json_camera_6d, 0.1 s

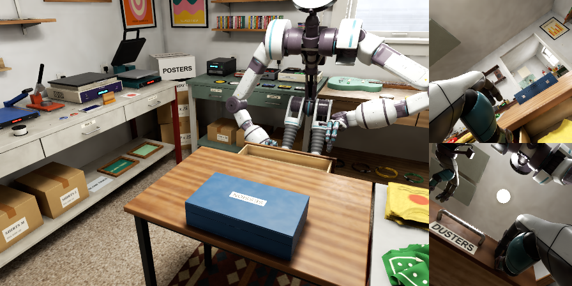R 299 54 1641, -46 25 -85, 5 -95 -31, 4, tips 21 46 153, 30 70 155, 6 70 154. L 543 3 1370, -36 84 -42, 29 52 80, 70, tips 22 -13 153, 30 -103 154, 5 -103 154. Base. Camera 1456, -2 -91 -42
{"right": {"position": [0.299, 0.054, 1.641], "rotation": [0.887, 0.183, -0.424, 0.050, -0.951, -0.306], "gripper": 0.004, "thumb": [0.021, 0.046, 0.153], "index": [0.030, 0.070, 0.155], "middle": [0.006, 0.070, 0.154]}, "left": {"position": [0.543, 0.003, 1.370], "rotation": [-0.890, -0.165, 0.426, 0.287, 0.523, 0.802], "gripper": 0.070, "thumb": [0.022, -0.013, 0.153], "index": [0.030, -0.103, 0.154], "middle": [0.005, -0.103, 0.154]}, "base": [0.000, 0.000, 0.000]}

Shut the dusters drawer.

{"right": {"position": [0.287, 0.064, 1.620], "rotation": [0.887, 0.183, -0.424, 0.050, -0.951, -0.305], "gripper": 0.004, "thumb": [0.022, 0.045, 0.153], "index": [0.030, 0.070, 0.155], "middle": [0.006, 0.071, 0.154]}, "left": {"position": [0.543, 0.003, 1.370], "rotation": [-0.889, -0.166, 0.426, 0.287, 0.523, 0.803], "gripper": 0.070, "thumb": [0.022, -0.012, 0.153], "index": [0.030, -0.103, 0.154], "middle": [0.005, -0.103, 0.154]}, "base": [0.000, 0.000, 0.000]}
